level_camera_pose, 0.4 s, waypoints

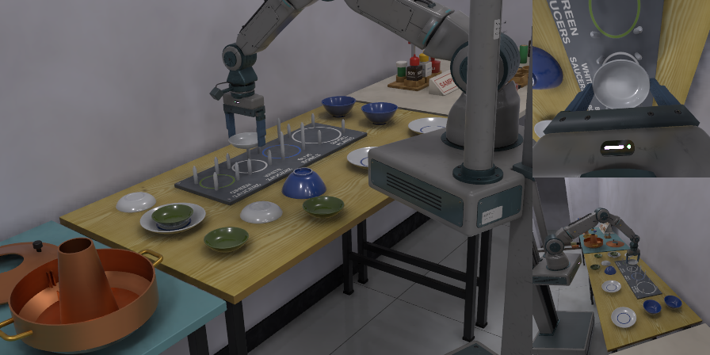R -98 584 1697, -1 100 0, -74 -1 67, 99. Base. Camera 679, -3 38 92, 100 8 0
R476646674499600500426499567099 B500500500

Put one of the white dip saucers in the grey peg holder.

R476648675499600500426499567090
